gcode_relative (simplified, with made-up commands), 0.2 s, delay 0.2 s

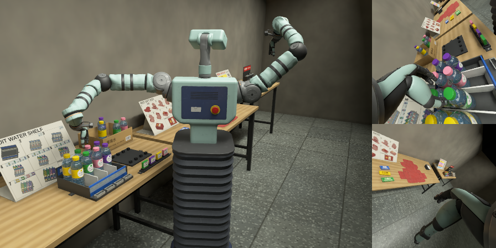R 380 -409 612, 0 0 -100, 100 0 0, 81, tips 13 -10 103, 18 89 104, 3 90 105. L -205 584 218, 0 0 -100, -99 -14 0, 44, tips 13 -11 104, 18 -68 106, 3 -68 105. Base. Camera -1565 -8 759, 95 6 -30, 7 -100 0

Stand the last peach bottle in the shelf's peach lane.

T2 G91 G1 X0.0 Y0.0 Z0.0 A0.0 B0.0 C0.0 S44.5
